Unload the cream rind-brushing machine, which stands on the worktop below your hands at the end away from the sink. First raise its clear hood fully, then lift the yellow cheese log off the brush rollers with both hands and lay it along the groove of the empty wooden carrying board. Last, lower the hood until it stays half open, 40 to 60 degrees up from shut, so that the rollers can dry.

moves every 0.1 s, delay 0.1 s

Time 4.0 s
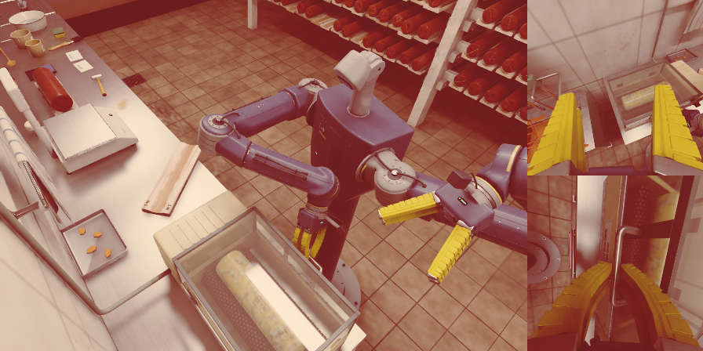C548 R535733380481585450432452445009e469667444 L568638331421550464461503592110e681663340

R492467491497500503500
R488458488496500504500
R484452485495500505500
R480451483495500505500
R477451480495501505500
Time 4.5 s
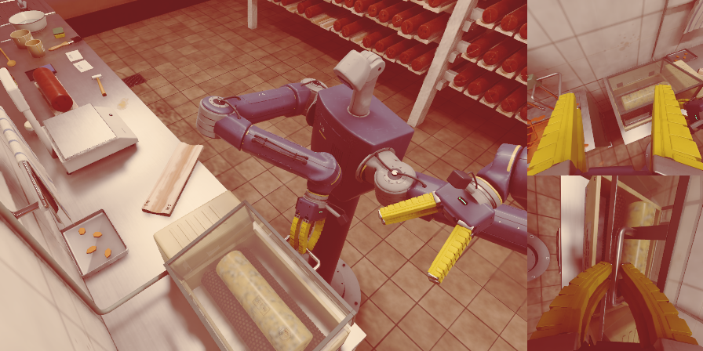C548 R529712375476580445435445447009e469651450 L568638331421550464461503592110e681663340

R475452479495501506500e500475514
R473455477495500506500
R471457476495500506500
R469459475495500506500
R467461473495500506500
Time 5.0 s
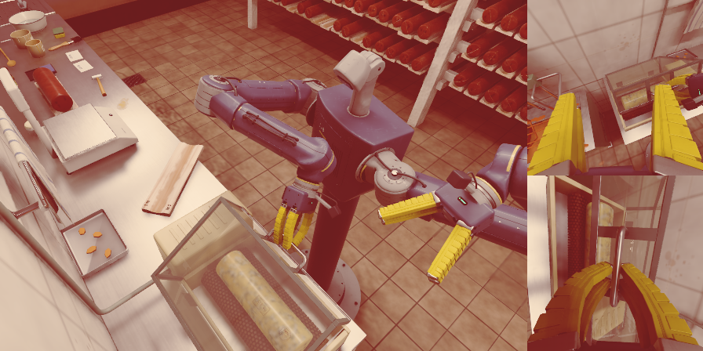C548 R514689363467573440441434453009e470640457 L568638331421550464461503592110e681663340

R466465473495499506500
R466467473495499506500
R464469472495500506500
R463473471494500506500
R462476470494499506500
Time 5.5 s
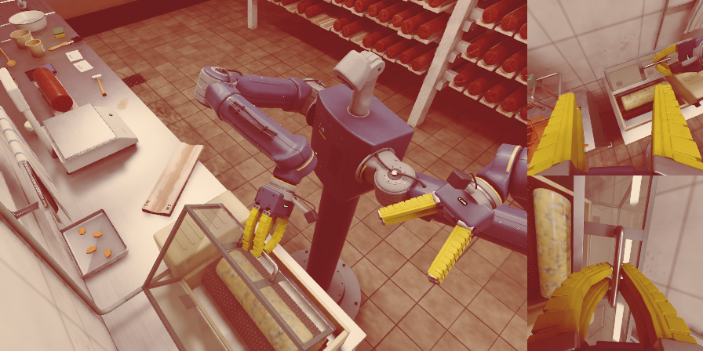C548 R494673347460564434448425459008e470637458 L568638331421550464461504592110e681663340

R461479470494499506500e498510494
R461482469495499506500
R460485469494499506500
R459488469494500506500
R459492469494500506500
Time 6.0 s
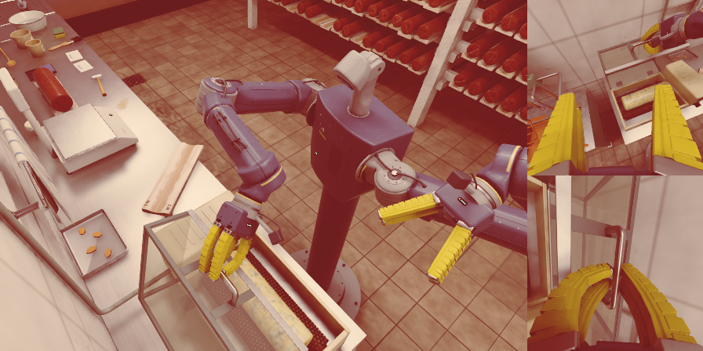C548 R470666327454553429457417465006e471644452 L568638331421550464461504592110e681663340

R459495469494499506500
R459499469495499506500
R460502470495500506500
R463504473495500506500
R470505479495499505500
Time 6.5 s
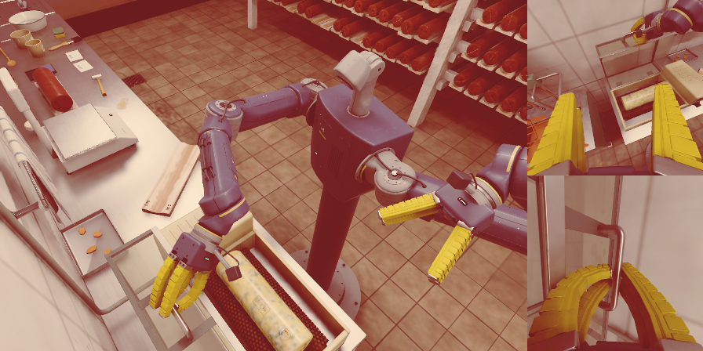C548 R450669312451546426463412470007e477656440 L568638331421550464461504592110e681663340

R476505483495499506500
R484504488496499505500
R491503492496498505511
R499501499500500500500
hold
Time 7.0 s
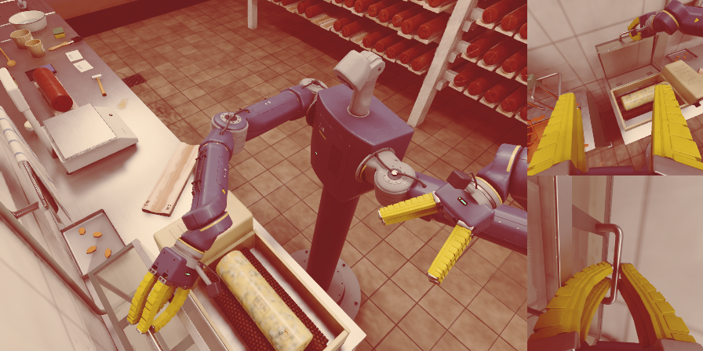C548 R444670308450544426463411472015e479660436 L568638331421550464461504592110e681663340

R500501499
hold
R501500500499500501487
hold
hold
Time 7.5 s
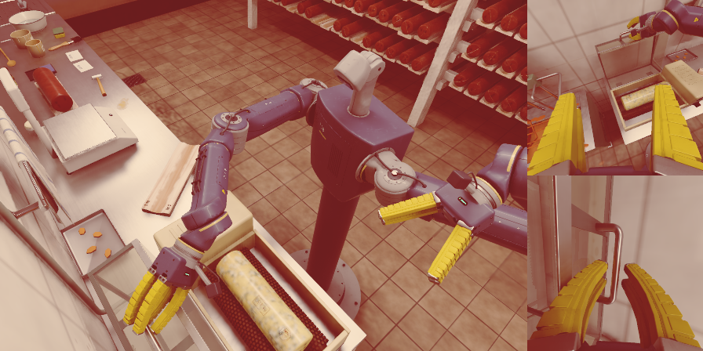C548 R444671307449543426464411473026e479660436 L568638331421550464461503592110e681663340

hold
hold
hold
R504495506500500500508 L498509497
R510490514 L496518493
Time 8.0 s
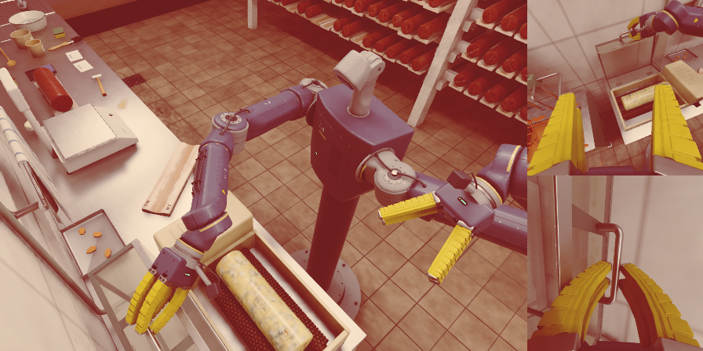C548 R445670308449543425464411473014e478659438 L568640331421550464461503592110e681665339

R515486523 L493528489500501499500
R520485530501500499540 L490536487499504498500
R525487536502499496540 L487542487498509497500
R528493541504498492540 L484544487498513495500
R528501543505498489540 L481543489498515494500
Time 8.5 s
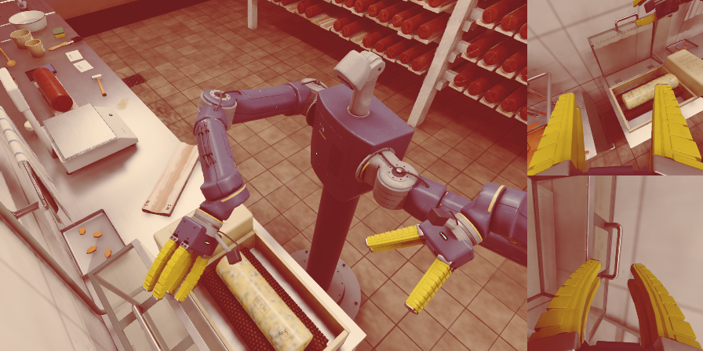C548 R459663328453549426459414470068e468648453 L560662323419553476477507597110e681677337

R528508542506497486540 L480541491498516494500
R527515541508497484536 L481538493498516494500
R525520540508497483500 L480536495497516494500
R522526536508496483500 L480535497497516494500
R519530533508496482500 L479533498498516494500
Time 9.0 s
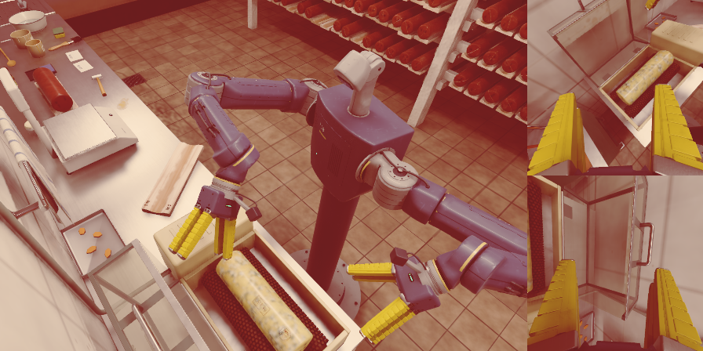C548 R471672348472566430441431459110e458647469 L550681320420560497506513599110e676680331

R517534530508496482500e481527516 L479532498498516494500
R515536528508496483500e482531514 L479533499497517494500
R513539524508497483500 L479532501497517494500
R512541522508497482500 L479532502498516494500
R510544520507496482500 L479533503498516494500
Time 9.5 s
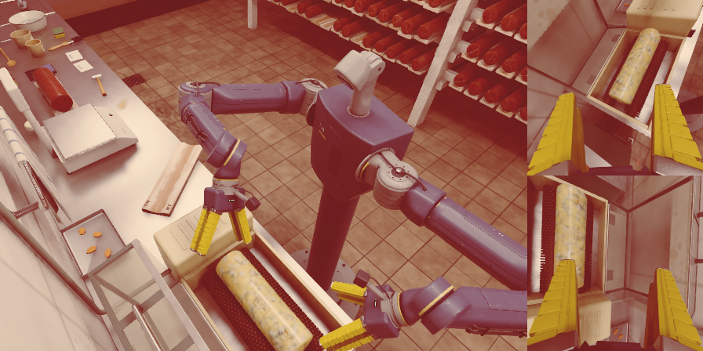C548 R480694363502580440425462446110e448663477 L537701320431570521542514590110e662680320

R509546518507496483500 L479534504497516494500
R508548514507496484500 L479535505497516494500
R507550511507496485500 L479537506497517494500
R506551508506497486500 L479540507497517494500
R507550505505498488500 L480542508498515494500
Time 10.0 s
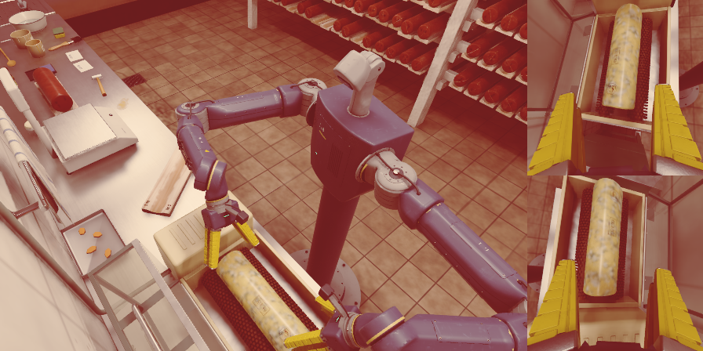C548 R484721370529582451422491439110e444687481 L526722324449578537570512571110e643685309

R506546501503499493500 L483541508498512495500
R505540498 L487537508498509497500
R504529497 L492528506499505498500
R503519497500500500500 L495518504
R501509498 L497509502
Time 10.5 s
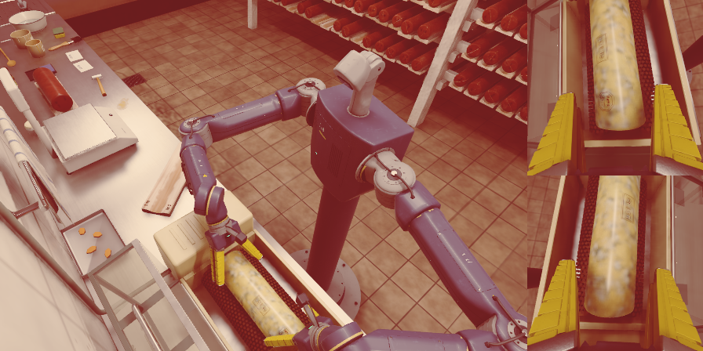C548 R486738369533582453422495438110e445700480 L520737327457581541578510562110e632690305

hold
R500500500
hold
R500501500 L500501501
R502508499501500499500 L498508502
R503516498 L497516504
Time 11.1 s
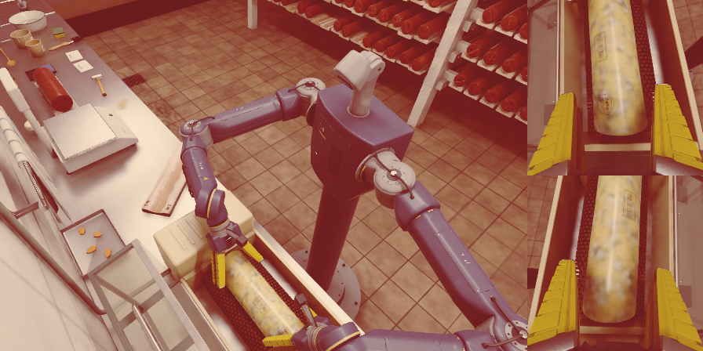C548 R486740369533582453422496438110e445701479 L520739328457581541578510562110e631691305

R504520497e504517497 L496520505500500501500
R504519497 L496520505
R503515497500500499500 L496516504
R502510497500500500460 L497511503500500500460
R501506499500500500460 L499506501500500500460
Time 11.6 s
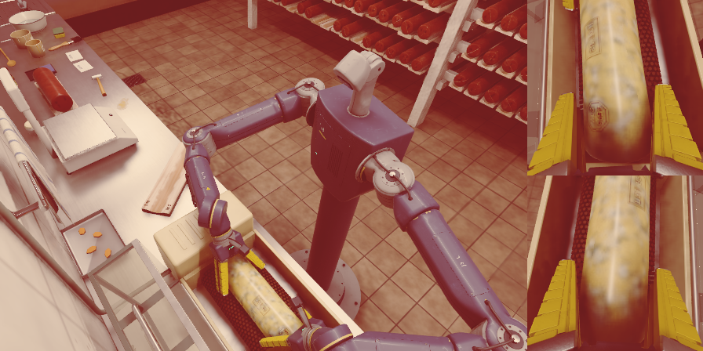C548 R488748367534582454422497438110e447708478 L518748330456580541578511562110e629693304

R501504499500500500460 L499503500500500500460
hold
R500502500500500500490 L500502500
R500502500500500500490 L499502499500499501460
R500502500500500500490 L500501499499499501490
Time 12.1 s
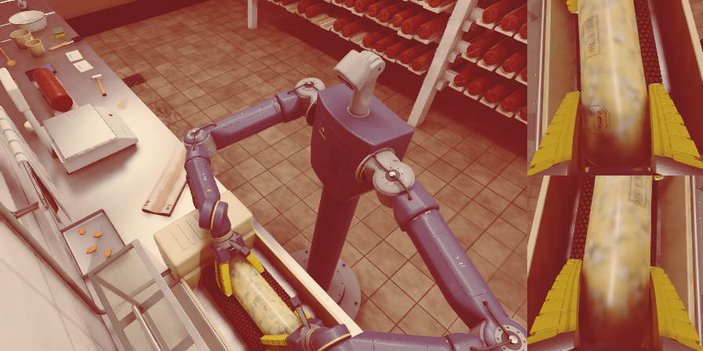C548 R488749367534582454422497438095e447708478 L517749330457580541578510562095e629694304

R500502500500500500490 L500501499500499500490
L500501499500499501490
hold
R500501500499500500500
hold
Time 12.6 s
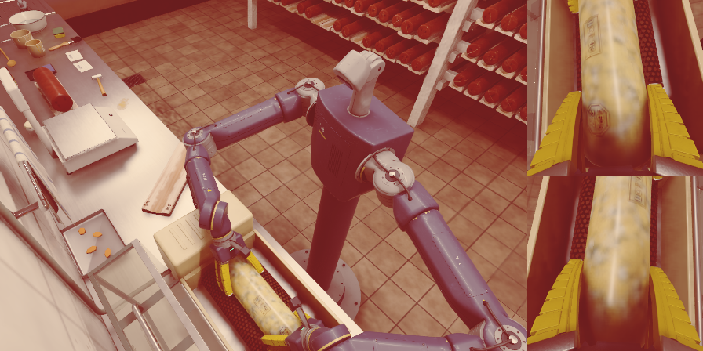C548 R488749367534582454422497438093e447708478 L517749330457580541578510562093e628694304

hold
R500493500 L500493499
R500485500 L500485499
R500475500 L500475499499499501500
R500468501500500500490 L500469500
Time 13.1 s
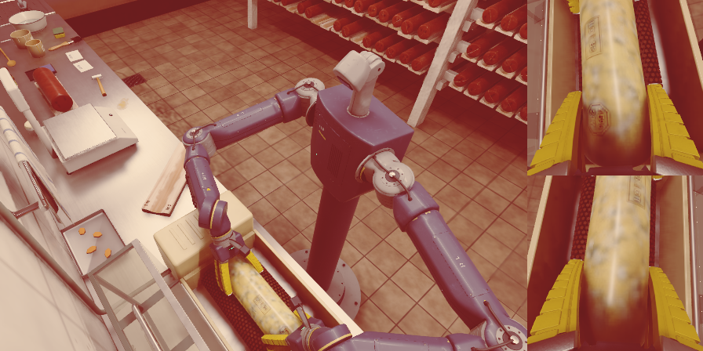C548 R488745367534582453422497437092e447706478 L517745330457580541578510562093e629693304

R499460502 L500461500
R498456503 L499457501
R495454507 L497454505e493492498
R492456512 L494455509499500500500e488492497
R490459518500502500500 L489458515499501500500e481495495
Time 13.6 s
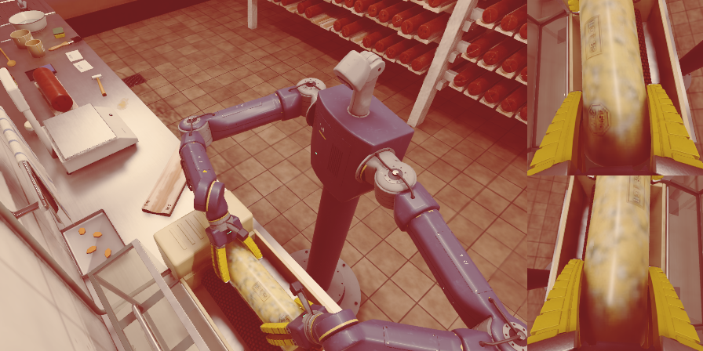C548 R486724369534582453422496437092e445692479 L516724332457580541578510562092e627689304

R488463524500503500500 L486463519499503500490e475497494
R485469528501504500500 L482468523499503501500e470497494
R484475532501504500500 L480474526499504501500e467498494
R483481534500505500500 L478480528499505501500e464498495
R482486536500505500500 L477485529499505501500e463499496
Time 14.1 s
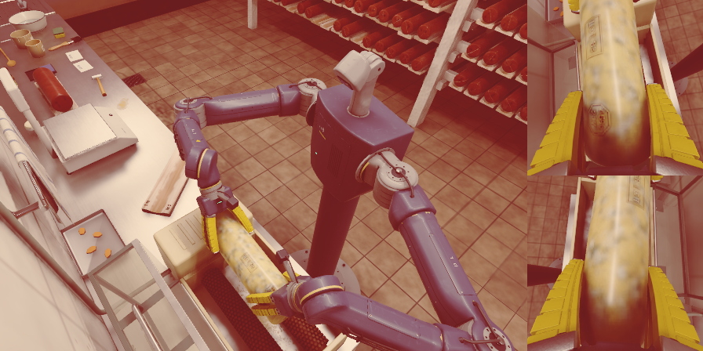C548 R478710386529581450417495444091e440684495 L504710347460581543582511556091e609688300

R482490536501505500500 L477489530499505501500e463500498
R482492537501505500500 L477492531500505502500e463500499
R482494536501505500500 L476494531499505502500e463499501
R483496536500505501500 L476495530499505502500e462499502
R484497536500506501500 L476496530499506502500e462500504
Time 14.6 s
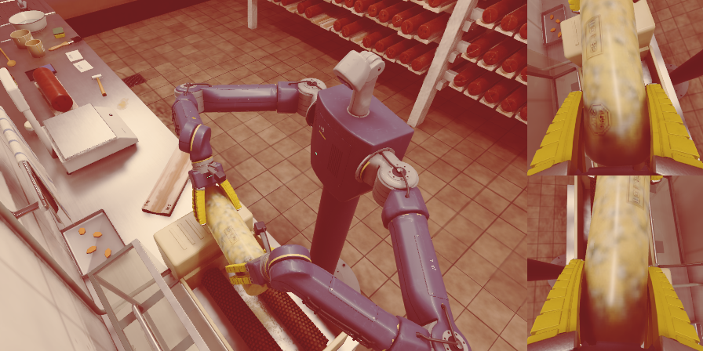C548 R469708404524581447413494451091e437684516 L492708363462580546587512549091e588689301

R484496536501506501500 L476496530499506502500e461500505
R483496535501506501500 L476496530499506502500e462499507
R484497535500506501500 L477496530499506502500e462498509
R484497536500506501500 L477496530499506502500e462498510
R484496535501506501500 L476496530499506502500e462498512
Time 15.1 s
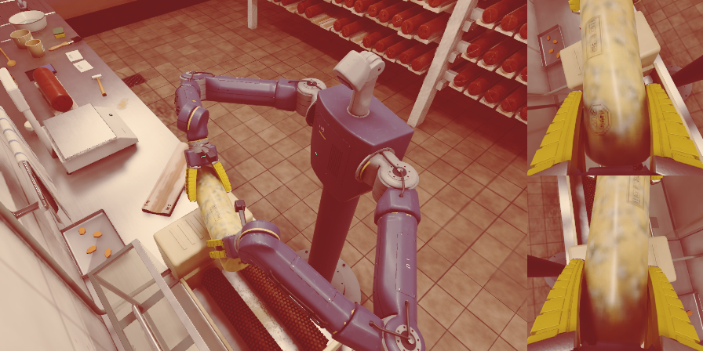C548 R459708425515581443408491463091e439686538 L477708381467580550592515537091e566689305

R484496535501506501500 L476496530499506503500e463498513
R484496535500506501500 L476496530498506503500e464497515
R485496535500506501500 L476496530498506503500e464496516
R485496535501506501500 L476496530499506503500e465497517
R485496534501506501500 L476497530499506503500e466497519
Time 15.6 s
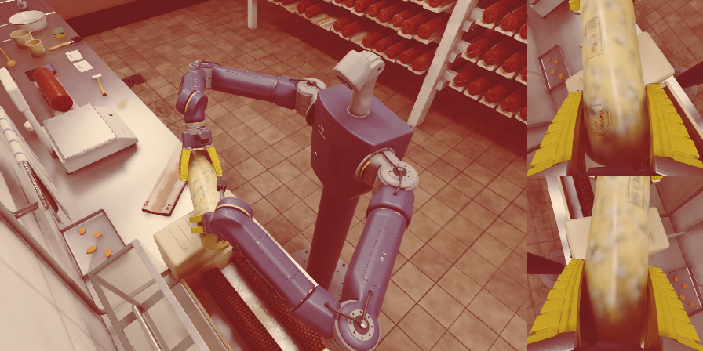C548 R451708444506581441404488474091e445686559 L463708399470579553595518526091e545689314

R485496534501506501500 L476496530499506503500e467495520
R485496534501506501500 L476496530499506503500e467495522
R486496534501506501500 L476496530499506503500e468495523
R486496534501506502500 L476496531499506503500e469495524
R485496534501506502500 L475496531498506503500e470495526
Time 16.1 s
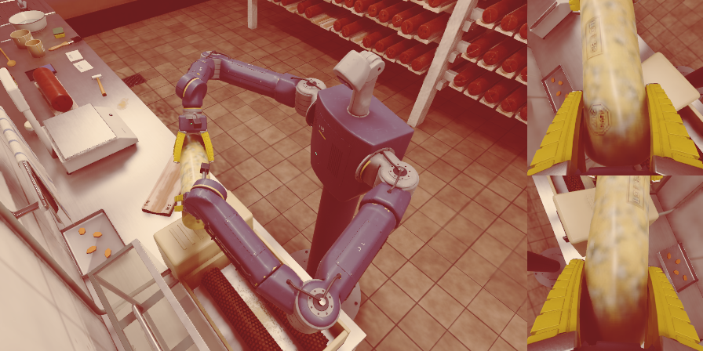C548 R443708461497581441402485484091e454686578 L450708414474579556596521516091e527688326

R485497534501506501500 L476496531498506503500e471495527
R486497534501506501500 L476496531499506503500e472494528
R486496534501506501500 L476496531499506503500e474494529
R486496533501506501500 L476496531499506503500e475494530
R485496533501506501500 L476496531499506503500e476494532
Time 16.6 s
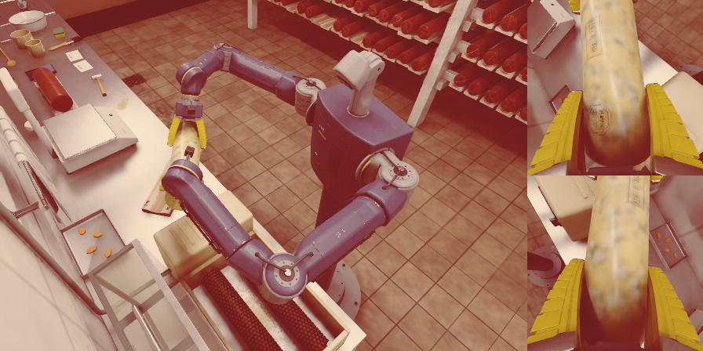C548 R434708479487580441402482496091e465686593 L436708432478578558597524504091e511686343

R485497534501506501500 L476496532499505503500e476494534
R485498534501506501500 L476497532499505503500e478494535
R485499533501506501500 L476499532499505503500e479495536
R485502533501506501500 L476502531499505503500e481496537
R486505533501506501500 L476505532499505503500e482498539
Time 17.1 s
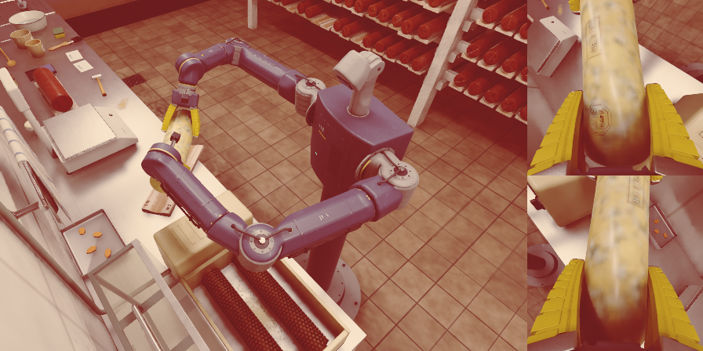C548 R425710497479579443403479507091e477686604 L422710450482578561596527493091e499685363

R486508532502505500500 L477508531499505502500e484500539
R486511531502505500500 L478511530499504502500e485501540
R488516528501505500500 L480516527499504503500e488504539
R490520526501505501500 L481520526499504503500e490507538
R491524523502505500500 L483525522500504502500e492510536
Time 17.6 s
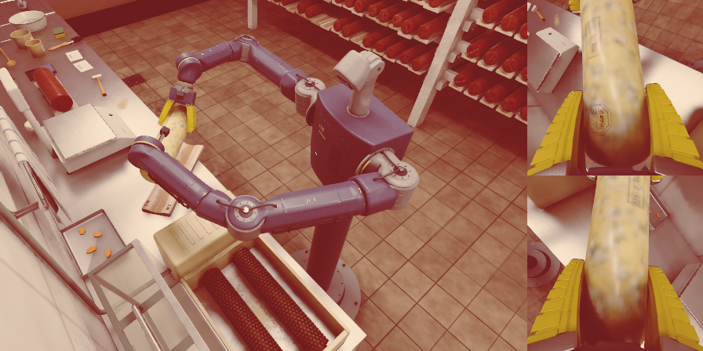C548 R417720513472579446404477516091e488687612 L410719467487577562594529484091e491688387

R493528519502504500500 L485529518500504502500e494512534
R496533514501504500500 L489533513499503502500e496514529
R498534511501503499500 L492534510499502501500e498516524
R500534507502502499500 L495535506499501501500e500518516
R500533504 L498534502e501519508
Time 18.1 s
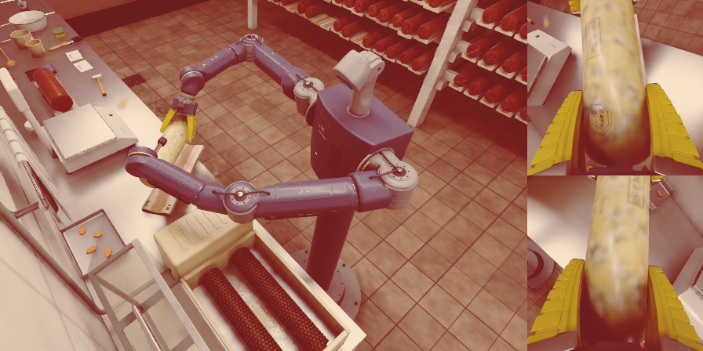C548 R414739520468579448405476522091e492688614 L403739474491577563593529478091e489697403

R502528502 L500529500e502517502
R502522501 L500523499e502513501
R502516501 L500516498e501509500
R502510501 L500510498e501506499
R502503501 L501504498e500502498
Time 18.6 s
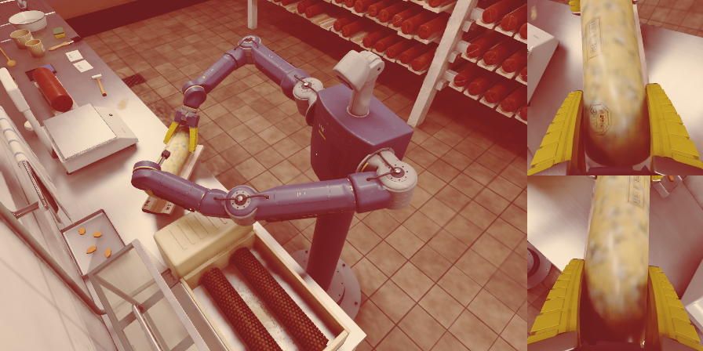C548 R414753521468579448405476522091e491690614 L403753475491577563593530478091e489705406

Le500499497
hold
hold
R502503500 L500503498
R502511501 L500510498
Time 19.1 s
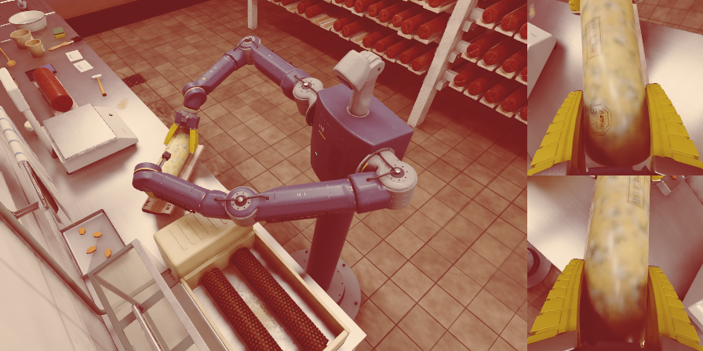C548 R414754520468579448405476522091e491691613 L404754474490577563593530478091e490706405

R502514501 L500514499
R502512502 L500512499
R502509501 L500509499
R501505501 L499505498
R501502501 L500502499
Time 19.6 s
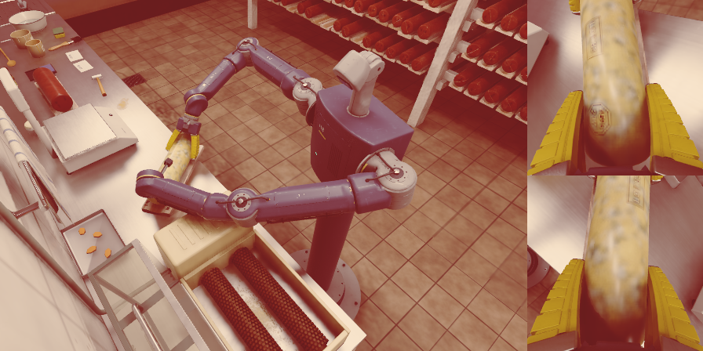C548 R414762520468579448405476522091e489692613 L403762474490577563593530478091e490710408

R502501501 L500501499
R502500501 L500500499
hold
hold
R501496501500500500500 L500497499500500500500
hold
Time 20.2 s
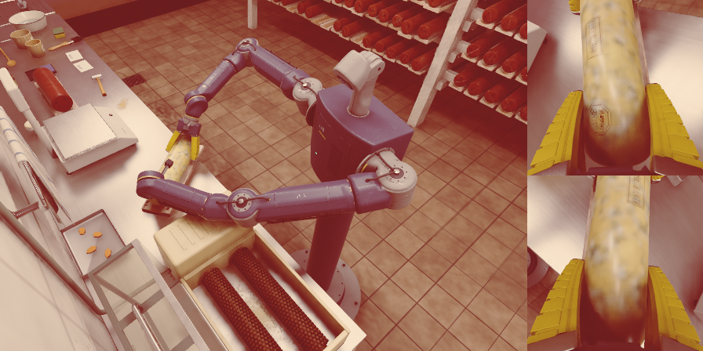C548 R414763520468579448405476522091e489692613 L404763474490577563593530478091e490710408

hold
hold
L501496499
hold
hold
hold
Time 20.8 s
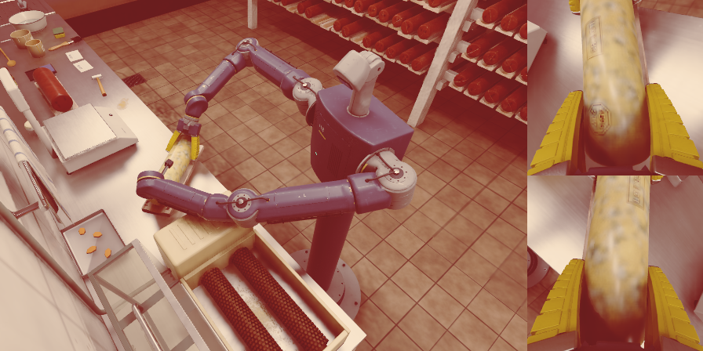C548 R414763520468579448405476522091e489692613 L404763474490577563593530478091e490710408

R500500500500500500513 L500500500500500500513
hold
hold
hold
hold
